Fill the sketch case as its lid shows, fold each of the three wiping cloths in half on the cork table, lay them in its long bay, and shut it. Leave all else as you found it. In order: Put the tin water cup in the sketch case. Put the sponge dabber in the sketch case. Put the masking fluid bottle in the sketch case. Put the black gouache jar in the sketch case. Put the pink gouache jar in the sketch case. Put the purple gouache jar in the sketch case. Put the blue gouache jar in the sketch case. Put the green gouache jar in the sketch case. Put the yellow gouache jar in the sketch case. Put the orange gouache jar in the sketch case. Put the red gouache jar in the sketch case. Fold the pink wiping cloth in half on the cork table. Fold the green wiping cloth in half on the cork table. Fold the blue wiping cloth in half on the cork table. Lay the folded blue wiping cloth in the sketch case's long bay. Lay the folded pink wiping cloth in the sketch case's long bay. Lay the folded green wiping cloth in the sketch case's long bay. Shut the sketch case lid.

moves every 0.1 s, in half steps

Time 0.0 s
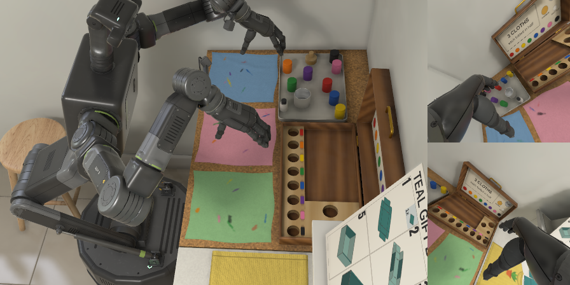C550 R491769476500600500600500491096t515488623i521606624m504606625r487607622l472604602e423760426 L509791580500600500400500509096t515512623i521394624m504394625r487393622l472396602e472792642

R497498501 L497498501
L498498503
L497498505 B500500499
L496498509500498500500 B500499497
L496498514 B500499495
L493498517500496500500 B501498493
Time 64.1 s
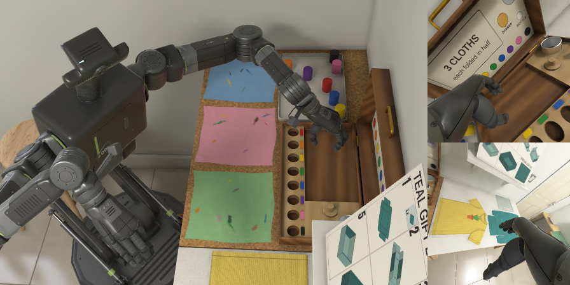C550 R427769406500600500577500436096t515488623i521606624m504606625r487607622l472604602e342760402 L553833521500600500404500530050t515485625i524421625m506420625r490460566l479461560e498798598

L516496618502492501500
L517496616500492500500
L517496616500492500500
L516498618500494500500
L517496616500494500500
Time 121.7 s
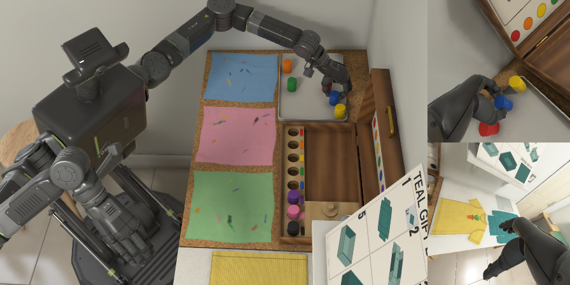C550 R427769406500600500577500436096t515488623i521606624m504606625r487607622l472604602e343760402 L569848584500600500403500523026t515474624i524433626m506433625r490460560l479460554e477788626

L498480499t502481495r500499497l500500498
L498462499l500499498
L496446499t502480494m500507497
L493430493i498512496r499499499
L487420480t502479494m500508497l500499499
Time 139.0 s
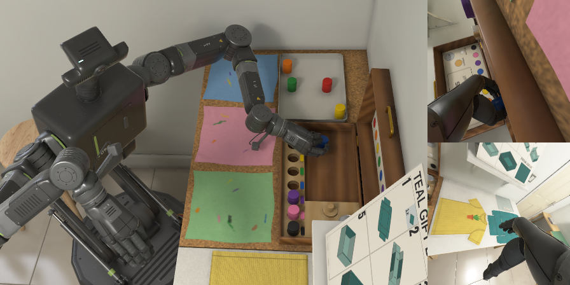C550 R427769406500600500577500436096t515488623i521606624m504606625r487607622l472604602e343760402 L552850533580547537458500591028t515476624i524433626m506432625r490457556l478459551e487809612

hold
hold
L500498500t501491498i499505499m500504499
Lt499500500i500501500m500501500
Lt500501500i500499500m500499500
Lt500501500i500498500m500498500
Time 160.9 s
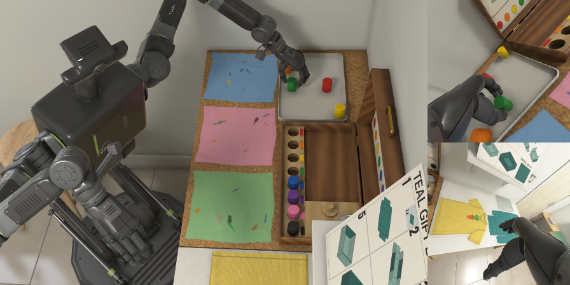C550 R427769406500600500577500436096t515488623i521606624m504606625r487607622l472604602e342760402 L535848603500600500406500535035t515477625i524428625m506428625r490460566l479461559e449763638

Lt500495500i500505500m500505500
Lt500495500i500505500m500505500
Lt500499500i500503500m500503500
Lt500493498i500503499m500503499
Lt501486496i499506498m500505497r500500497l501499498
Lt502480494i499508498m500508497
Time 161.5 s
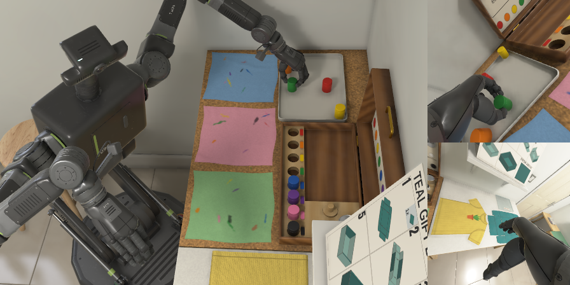C550 R427769406500600500577500436096t515488623i521606624m504606625r487607622l472604602e342760402 L535848603500600500406500535027t515474624i524432625m506431625r490460564l479461558e449763638

Lt502482495r500500497l501500497
Li499509498r500500497l500500498
Ll500500498
Lr500500497l500500498
hold
Lr500499497l501499498
hold
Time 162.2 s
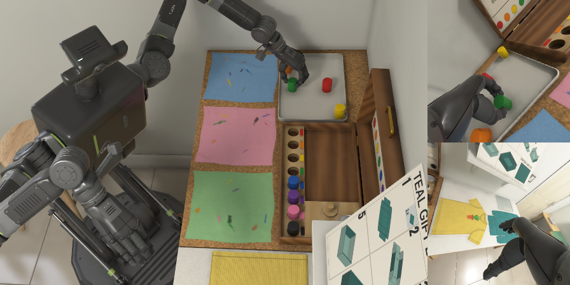C550 R427769406500600500577500436096t515488623i521606624m504606625r487607622l472604602e342760402 L535848603500600500406500535027t515473624i524432625m506431625r490460559l479460554e449763638

Lr500499498l500499498
hold
Lr499499498l500500498
L498496499
L498488499
L498474499r500498499l500499499
L499456497
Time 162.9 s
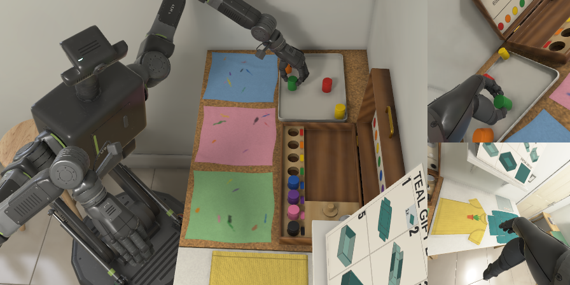C550 R427769406500600500577500436096t515488623i521606624m504606625r487607622l472604602e342760402 L535846603500600500406500535027t515473624i524432625m506431625r490457556l478459551e448763638

L497444493503500499500
L498444467503502499500
L493456438502504501500
L494474407500506500500
L492488392500508500500e535502487
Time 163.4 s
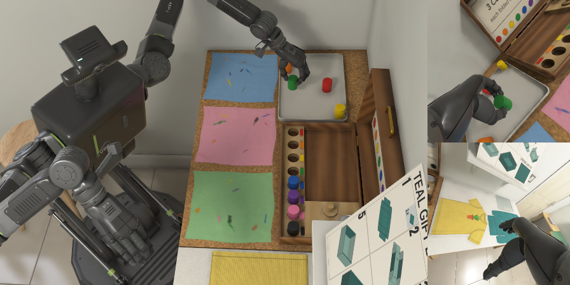C550 R427769406500600500577500436096t515488623i521606624m504606625r487607622l472604602e342760402 L534836591500600501407500537027t515473624i524432625m506431625r490457556l478458551e448759637

L492496385500508500500e545516489
L490498384500508500500
L490498384498508499500
L490500384498508499500
L492500385498508499500
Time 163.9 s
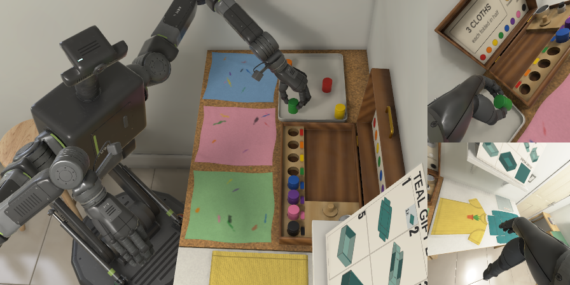C550 R427769406500600500577500436096t515488623i521606624m504606625r487607622l472604602e342760402 L532836563500600501410500543027t515473624i524432625m506431625r490457556l478458551e461765633

L492498385500508500500
L491498386500508500500
L489498385500508500500
L489498385500508500500
L489498385500508500500
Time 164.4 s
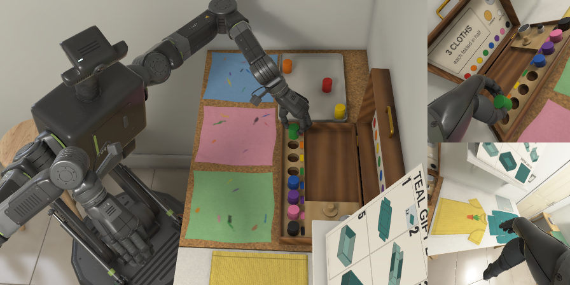C550 R427769406500600500577500436096t515488623i521606624m504606625r487607622l472604602e342760402 L530836536500600501413500549027t515473624i524432625m506431625r490457556l478458551e479789624

L491498386500508500500
L491498386498508499500e563596396
L490502395498508499500e551570400
L490506412
L493518441500504500500
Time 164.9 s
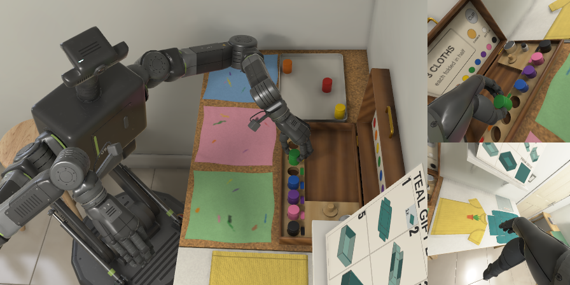C550 R427769406500600500577500436096t515488623i521606624m504606625r487607622l472604602e342760402 L528838512500600500416500554027t515473624i524432625m506431625r490457556l478458551e493810602

L496530466
L499530487
L498522496
hold
hold
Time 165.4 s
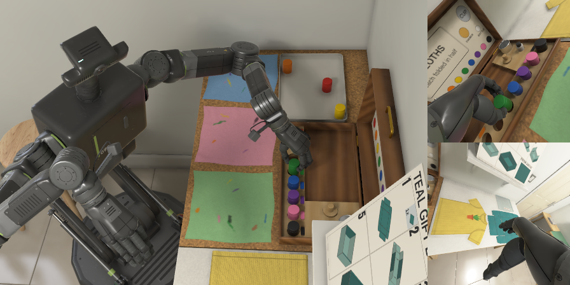C550 R427769406500600500577500436096t515488623i521606624m504606625r487607622l472604602e342760402 L528843509500600500416500554027t515473624i524432625m506431625r490457556l478458551e494814598

hold
hold
hold
L498498503
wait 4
L497498501
L496500502
L496502502
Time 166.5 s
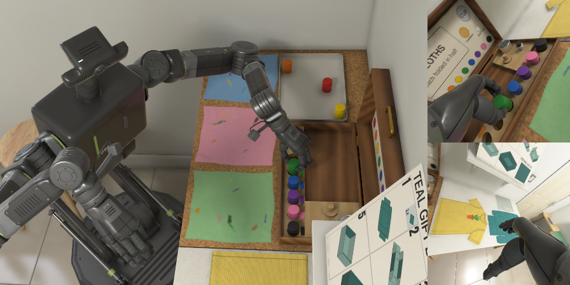C550 R427769406500600500577500436096t515488623i521606624m504606625r487607622l472604602e342760402 L528843510500600500416500554027t515473624i524432625m506431625r490457556l478458551e493814599

L499502502
L499504502
L499506502
L497508501
L497506501
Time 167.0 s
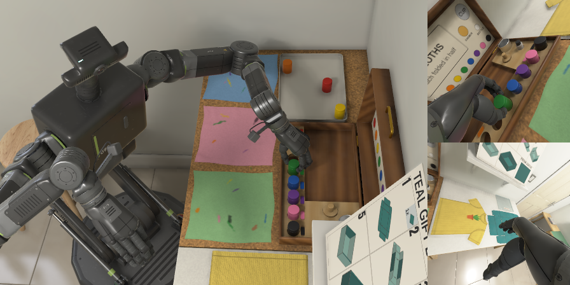C550 R427769406500600500577500436096t515488623i521606624m504606625r487607622l472604602e342760402 L528845510500600500416500554027t515473624i524432625m506431625r490457556l478458551e493814599

L497508501
L499508502
L500508500
L500506500
L498506499
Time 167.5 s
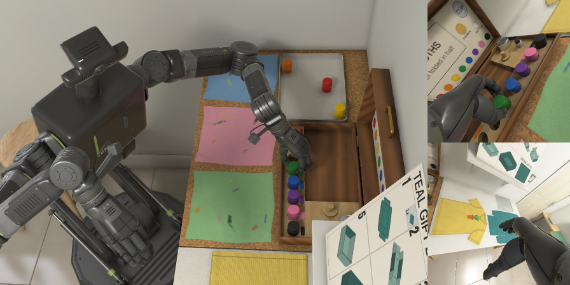C550 R427769406500600500577500436096t515488623i521606624m504606625r487607622l472604602e342760402 L528847510500600500416500554027t515473624i524432625m506431625r490457556l478458551e493815599

L497506501
L497506501
L499498502
hold
hold
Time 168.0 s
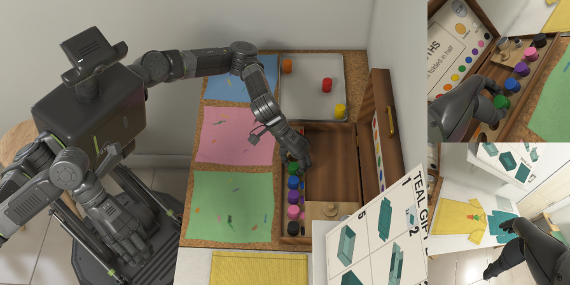C550 R427769406500600500577500436096t515488623i521606624m504606625r487607622l472604602e342760402 L528848510500600500416500554027t515473624i524432625m506431625r490457556l478458551e493815599

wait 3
Lt502485496
Lt501493499i499504499m500504499
Lt500501500i500499500m500499500
L497498501
Lt500501500i500498500m500498500
Lt500502500i500498500m500498500
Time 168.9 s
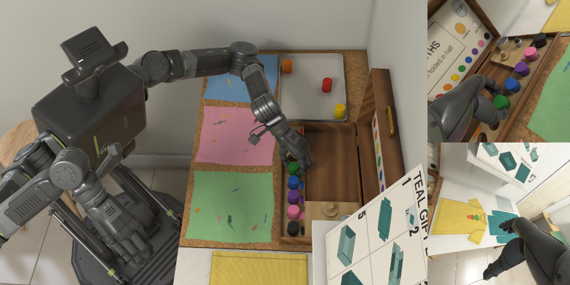C550 R427769406500600500577500436096t515488623i521606624m504606625r487607622l472604602e342760402 L528848510500600500416500554031t515475625i524430625m506429625r490457556l478458551e493815600

Lt500504500i500496500m500496500
Lt500507500i500494500m500494500r500502504l500501504
Li500496500m500496500l500501503
Lr500502507l501502506
Ll500500503
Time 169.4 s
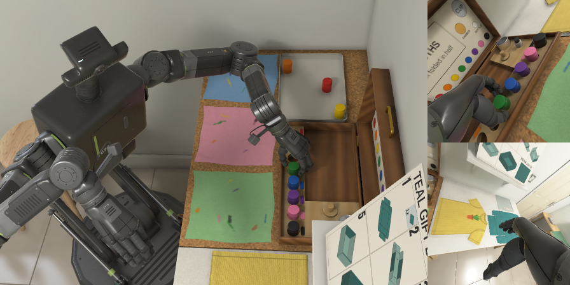C550 R427769406500600500577500436096t515488623i521606624m504606625r487607622l472604602e342760402 L528848510500600500416500554041t515481624i524424626m506424625r490459561l478460555e493815599

Lr500500503l500500503
Lt500503500r500500502l500500502
L499494502r500500502
L499490502r500500502
L499482502t500503500r500500502l500500501
L497474501
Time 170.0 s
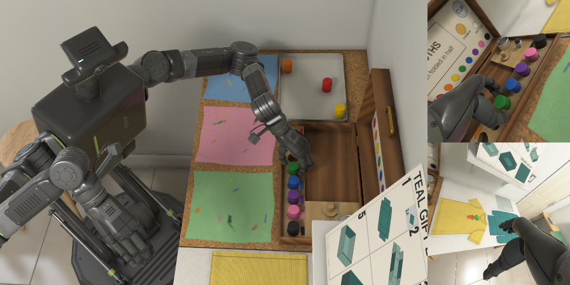C550 R427769406500600500577500436096t515488623i521606624m504606625r487607622l472604602e342760402 L528847510500600500416500554044t515483624i524424626m506424625r490459565l478460558e493815599

L497466501t500499500r500501501
L497464501t500499500
L497474501l501501501
hold
L500496500
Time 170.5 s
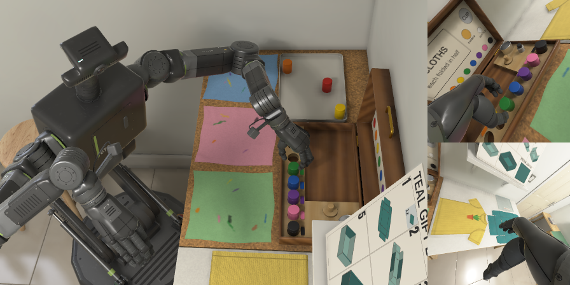C550 R427769406500600500577500436096t515488623i521606624m504606625r487607622l472604602e342760402 L528841510500600500416500554044t515483624i524424626m506424625r490460566l479461560e494814598

hold
hold
L499486504t500501500i500498500m500498500
L502474508
L510460518501498498500m500499500
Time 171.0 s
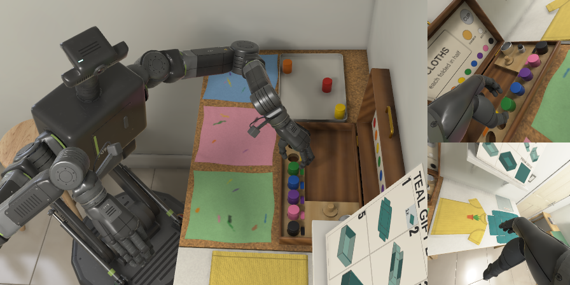C550 R427769406500600500577500436096t515488623i521606624m504606625r487607622l472604602e342760402 L528839510500600500416500554045t515483624i524423625m507423626r490460566l479461560e494813599

L520460532501494498500
L533468555500490500500
L543482573500488500500
L551492586500488500500
L556496589500486500500
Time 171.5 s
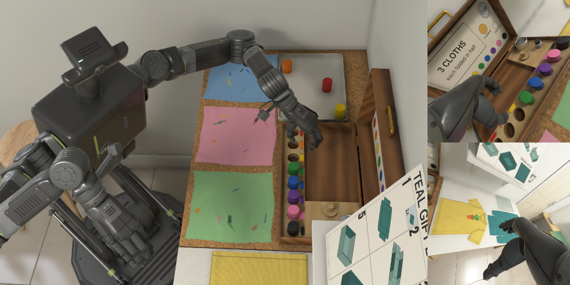C550 R427769406500600500577500436096t515488623i521606624m504606625r487607622l472604602e342760402 L536833523500600501412500548046t515483624i524422625m507423626r490460566l479461560e491806607

L557498592500486500500
L557498592500484500500
L558496593500486500500
L557496592500486500500
L557496592499486497500
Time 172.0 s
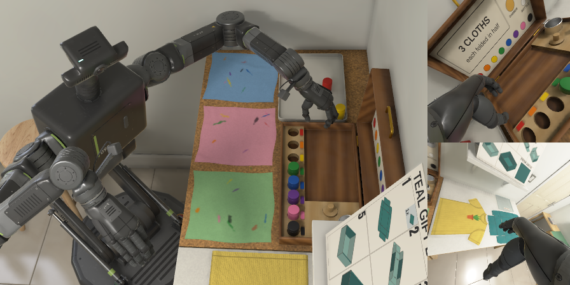C550 R427769406500600500577500436096t515488623i521606624m504606625r487607622l472604602e342760402 L551833545499600500407499538046t515483624i524422625m507423626r490460566l479461560e484797619

L555496591499484497500
L559496589501484498500
L563498582500486500500
L564508566500488500500
L559518546500490500500
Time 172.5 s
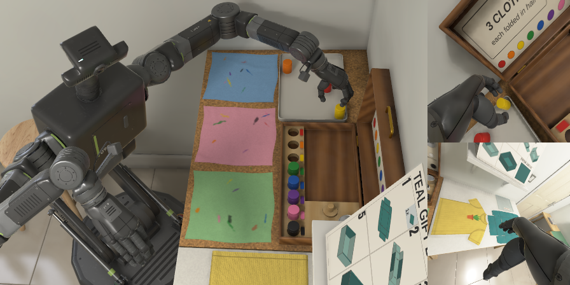C550 R427769406500600500577500436096t515488623i521606624m504606625r487607622l472604602e342760402 L566833565500600500404500527046t515483624i524422625m507423626r490460566l479461560e482793622

L543528526501492498500
L526532512
L511528505
L503518502
L498508499
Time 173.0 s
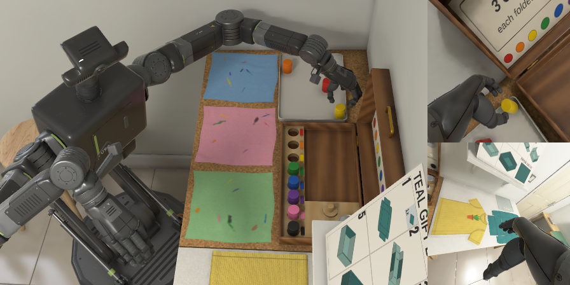C550 R427769406500600500577500436096t515488623i521606624m504606625r487607622l472604602e342760402 L572840568500600500403500523046t515483624i524422625m507423626r490460566l479461560e484798619

hold
hold
hold
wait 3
L496494499
hold
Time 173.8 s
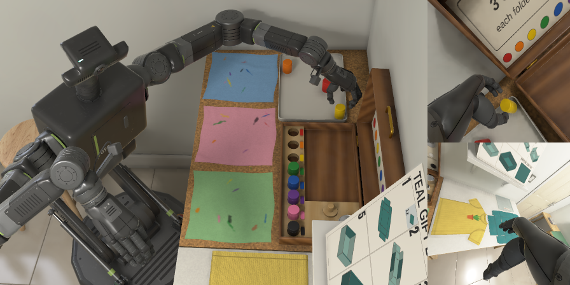C550 R427769406500600500577500436096t515488623i521606624m504606625r487607622l472604602e342760402 L572841568500600500403500523046t515483624i524422625m507423626r490460566l479461560e484798619

hold
hold
L497502501500498500500
L497510501
L497518501
L497520501
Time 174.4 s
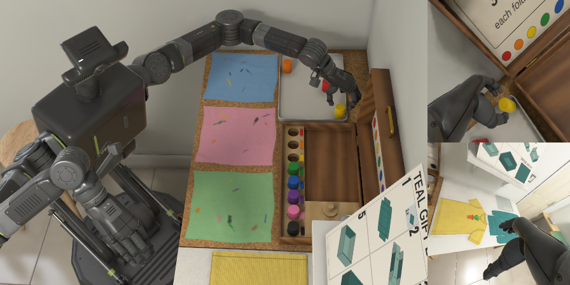C550 R427769406500600500577500436096t515488623i521606624m504606625r487607622l472604602e342760402 L572843568500600500403500522046t515483624i524422625m507423626r490460566l479461560e484798619

L497522501
L497522501
L497518501
L497510501
hold
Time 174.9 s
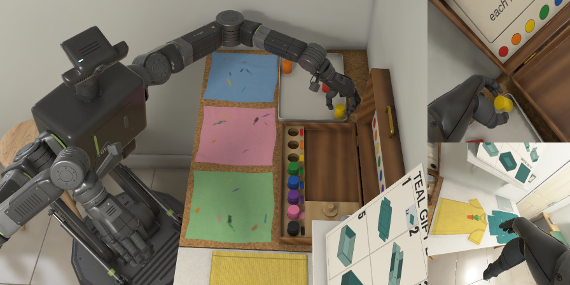C550 R427769406500600500577500436096t515488623i521606624m504606625r487607622l472604602e342760402 L572848568500600500403500522046t515483624i524422625m507423626r490460566l479461560e484799619

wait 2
Lt500497500i500503500m500503500
Lt500495500i500505500m500505500
Lt500495500i500505500m500505500
Lt500496500i500505500m500505500
Lt500496500i500505500m500505500
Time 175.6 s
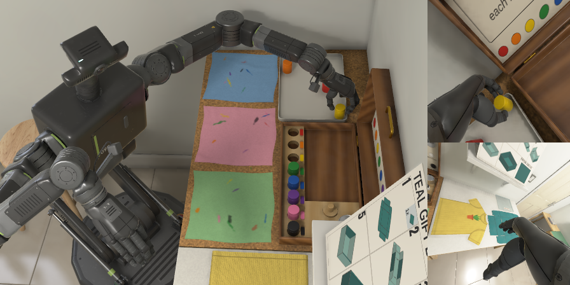C550 R427769406500600500577500436096t515488623i521606624m504606625r487607622l472604602e342760402 L572848568500600500403500522036t515479624i524428625m506428625r490460566l479461560e484799619

Lt500496500i500506500m500505500
Lt500496500i500506500m500506500
Lt500499500i499506500m500506500
Lt500497499i499502499m500502499
Lt501489498i499504499m500503498r500499498l500499498
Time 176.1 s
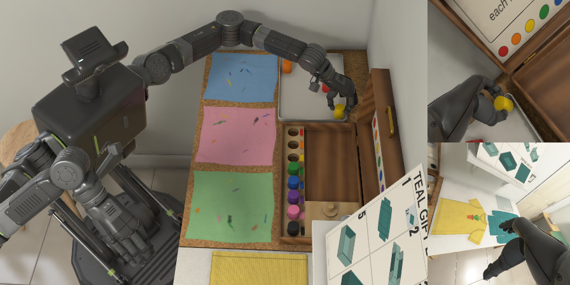C550 R427769406500600500577500436096t515488623i521606624m504606625r487607622l472604602e342760402 L572848568500600500403500522029t515478625i524434626m507434626r490460566l479461560e484799619

Lt502481495i499506498m499505497r500500497l501500497
Lt502481495i499507498m499507497
Li499510497m499509497r500500497l501500497
Lt501483496m500509497r500500497
Ll500500498
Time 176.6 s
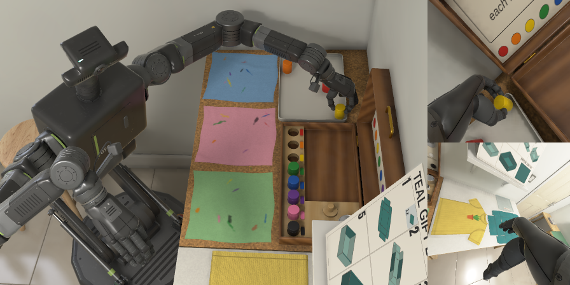C550 R427769406500600500577500436096t515488623i521606624m504606625r487607622l472604602e342760402 L572848568500600500403500522026t515475624i524433625m506434625r490460562l479461556e484799619

Lr500500497l500500498
hold
Lr500500497l500499498
hold
hold
Li498509498r500499499l500499498
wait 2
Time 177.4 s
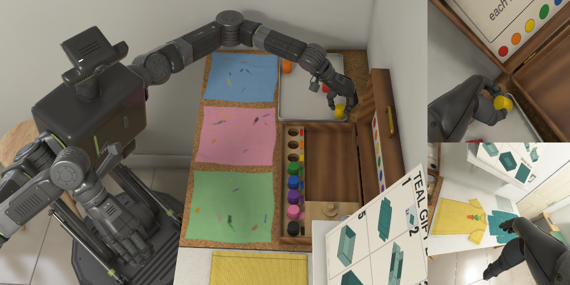C550 R427769406500600500577500436096t515488623i521606624m504606625r487607622l472604602e342760402 L572848568500600500403500522026t515475624i524434625m506434625r491459557l478459551e484799619

L497486501m500508497r499499499l500499499
L497472501
L497452498
L492440495r500498499
L469440482498504499500
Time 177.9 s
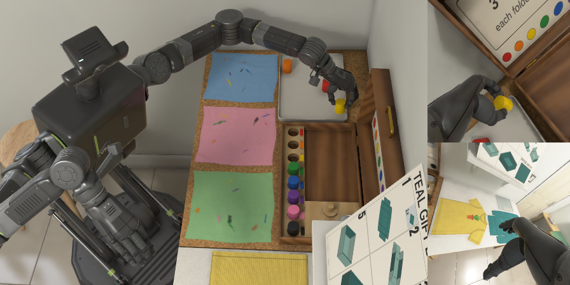C550 R427769406500600500577500436096t515488623i521606624m504606625r487607622l472604602e342760402 L571840568500600500403500522026t515475624i524434626m506434625r490458556l478458550e484798619

L444452466499508502500
L426470442499514502500
L419486423500516500500
L419496411500520500500
L419498409500520500500
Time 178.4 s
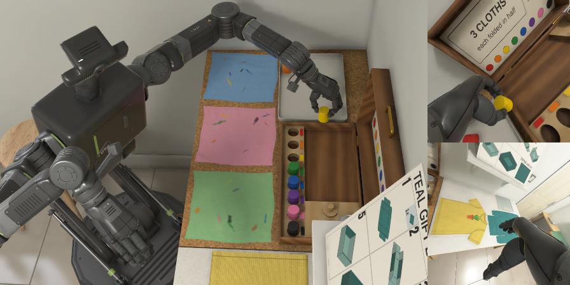C550 R427769406500600500577500436096t515488623i521606624m504606625r487607622l472604602e342760402 L554836552500600500406500534026t515475624i524434626m506434625r490457556l478458550e481793622

L420496407499522502500e512520486
L422496408500520500500e519522479
L422496408500520500500e523530472
L424498412500520500500e526542464
L431502419499518502500e523542465
